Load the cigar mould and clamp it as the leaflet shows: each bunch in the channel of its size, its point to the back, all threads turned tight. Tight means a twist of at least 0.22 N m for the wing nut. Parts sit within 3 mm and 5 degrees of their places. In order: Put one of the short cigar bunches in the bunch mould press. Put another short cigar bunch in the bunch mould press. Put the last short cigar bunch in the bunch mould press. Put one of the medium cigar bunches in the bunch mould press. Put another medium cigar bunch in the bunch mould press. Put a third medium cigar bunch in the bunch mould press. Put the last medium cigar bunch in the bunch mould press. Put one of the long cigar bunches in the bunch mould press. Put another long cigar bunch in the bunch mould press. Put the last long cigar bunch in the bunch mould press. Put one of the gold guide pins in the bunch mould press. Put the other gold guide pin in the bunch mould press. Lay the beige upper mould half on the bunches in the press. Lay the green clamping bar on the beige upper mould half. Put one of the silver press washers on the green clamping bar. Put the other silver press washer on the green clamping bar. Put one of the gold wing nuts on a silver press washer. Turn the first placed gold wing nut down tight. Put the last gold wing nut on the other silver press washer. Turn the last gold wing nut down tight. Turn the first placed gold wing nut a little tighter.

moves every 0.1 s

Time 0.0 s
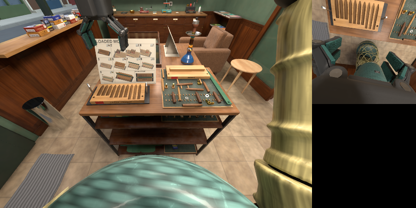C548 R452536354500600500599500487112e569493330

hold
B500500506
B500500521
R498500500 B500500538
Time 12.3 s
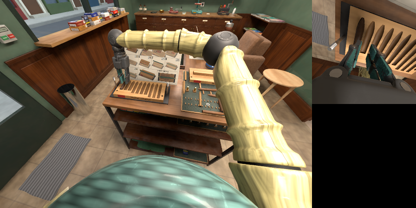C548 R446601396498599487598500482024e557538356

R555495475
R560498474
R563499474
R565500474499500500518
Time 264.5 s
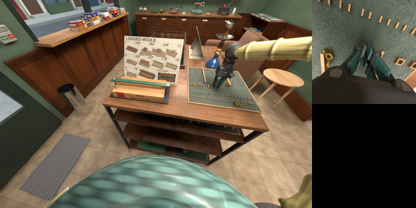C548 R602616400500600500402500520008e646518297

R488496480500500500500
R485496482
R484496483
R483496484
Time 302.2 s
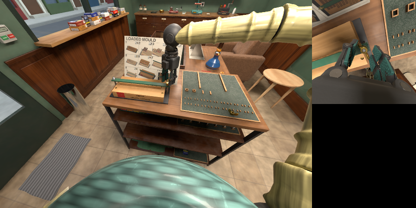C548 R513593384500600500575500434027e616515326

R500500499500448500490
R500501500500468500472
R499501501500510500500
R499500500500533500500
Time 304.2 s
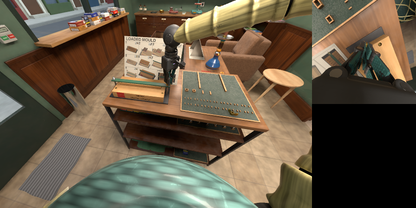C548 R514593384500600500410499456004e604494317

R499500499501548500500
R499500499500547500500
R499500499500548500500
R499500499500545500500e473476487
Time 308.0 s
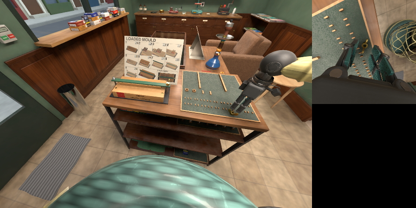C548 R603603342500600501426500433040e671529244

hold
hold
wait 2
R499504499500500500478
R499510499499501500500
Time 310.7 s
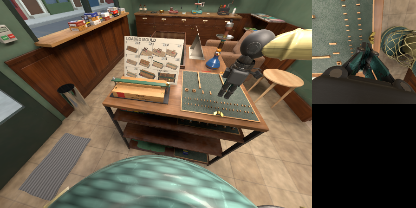C548 R581590349501600500448500415000e659509261

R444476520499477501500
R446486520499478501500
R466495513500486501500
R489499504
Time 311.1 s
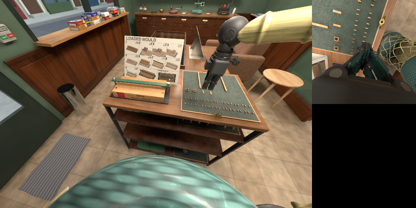C548 R561583357501600499475499403000e646499277

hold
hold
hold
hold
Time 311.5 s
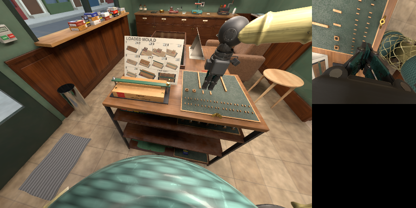C548 R561583357500600499475499403000e646499277

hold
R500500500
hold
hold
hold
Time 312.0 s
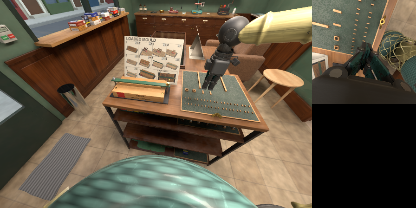C548 R561583357500600500475499403000e646500277

R500501499500498500500
R502502497500495500500
R505506492500487500500
R509511486500477500540
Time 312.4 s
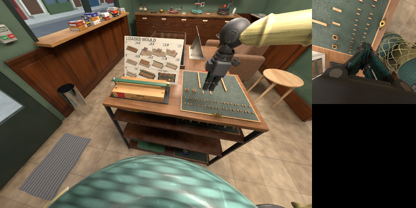C548 R561584356500600500481500402000e648502276

R513518481500467500540
R517524476500458499540
R519530473500453499540
R519532472500452500540
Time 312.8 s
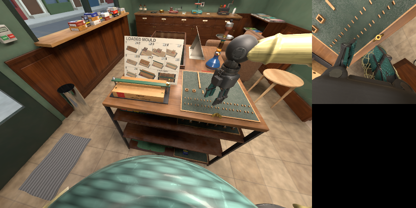C548 R569595345500600500544500410052e659515270

R518532472499453500500
R517529474499455499500
R514523479500463499500
R510517484500473499500
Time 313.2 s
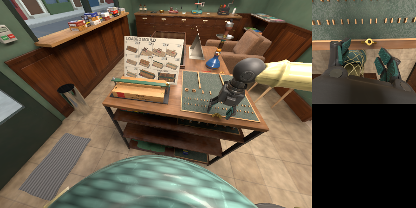C548 R576608334500600500590500456077e669531260

R506509490500483500500
R502504495499492500500
hold
hold
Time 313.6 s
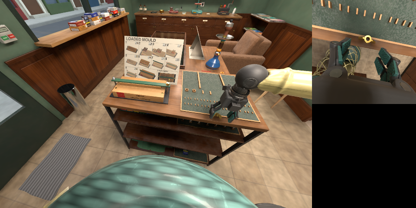C548 R578610331500600500596500471077e671535258

hold
hold
hold
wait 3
R500505500500499500486
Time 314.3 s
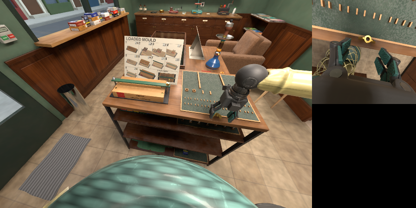C548 R578610331500600500596500471077e671534258

R500510500
R501512499500499500500
R500511499
R500507500
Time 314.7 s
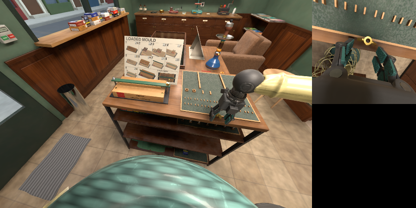C548 R578616331500600500596500472063e671536258

hold
hold
hold
R499501499
R499503499
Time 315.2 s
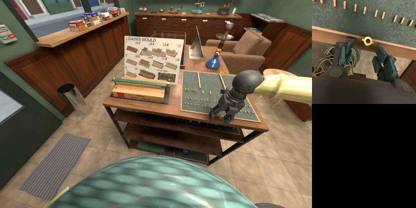C548 R578616331500600500596500472063e671536258

R499505499501500500500
R499506499
R500504500
R500502500
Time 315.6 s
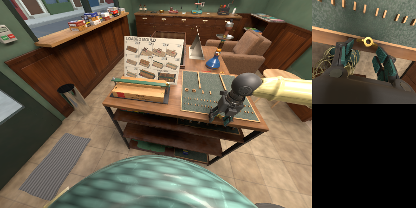C548 R578618331500600501596500472063e671537259

hold
hold
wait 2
R499499500500500500482
hold
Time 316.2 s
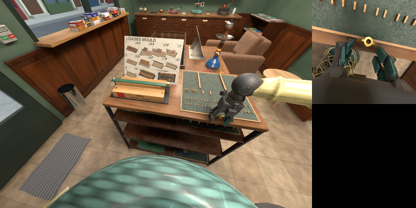C548 R578618331500600501596500472059e672537259

hold
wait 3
R500499500
R500496500
R501491502499500500500
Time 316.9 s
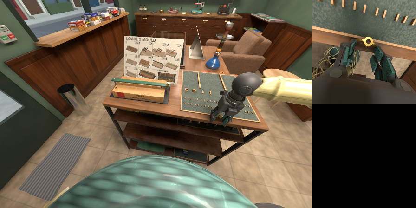C548 R578618331500600501596500472051e672537258

R503486505496501500500
R511482512491504502500
R520481521485508505500
R530486530478512509500e494499519
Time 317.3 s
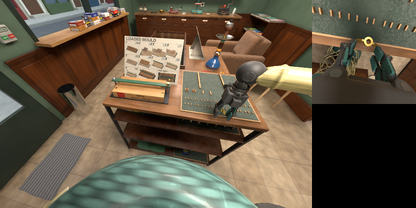C548 R582611335497600491595500468051e671534260

R537491538472514511500e492501530
R541495544470516514500
R541498545470516516500
R541500544472516518500
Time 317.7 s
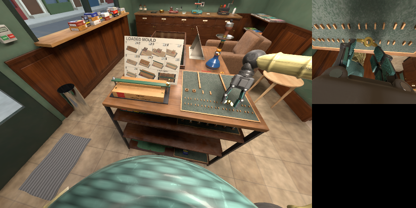C548 R600607354468581451584500445051e666536275

R539502542474515518500
R532506535479513516500
R524508526485510513500
R514507515491506508500
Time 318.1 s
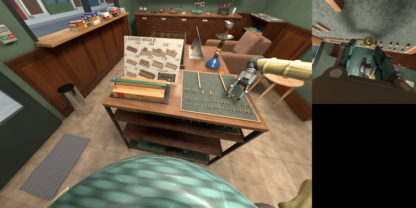C548 R615609370440552439571500430051e661544291

R506505507495502504500
hold
R499501500
hold
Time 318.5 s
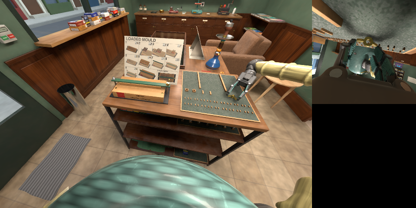C548 R617610372437547438570499429051e660547294

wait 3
R499499500
R498499500
hold
R499499500
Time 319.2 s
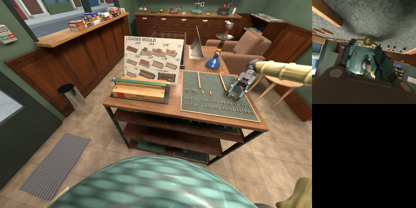C548 R617610372437547438570499429051e660547294

hold
hold
R500500499500501500500
R501501499
R501502499500501500500
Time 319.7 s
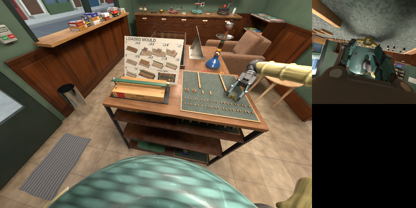C548 R617611372437547438569499428051e661547294

R500504499
R499504499
R499499500
hold
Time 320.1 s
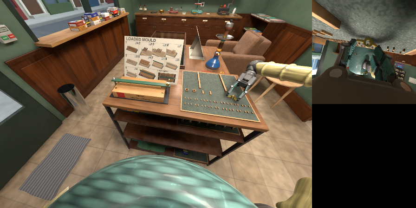C548 R617611372436547439569499428051e661547293

hold
hold
hold
hold
R499499500500500500513
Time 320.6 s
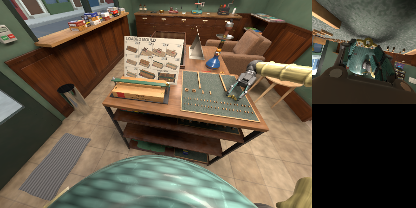C548 R617611372436547439569499428051e661547293

hold
hold
hold
hold
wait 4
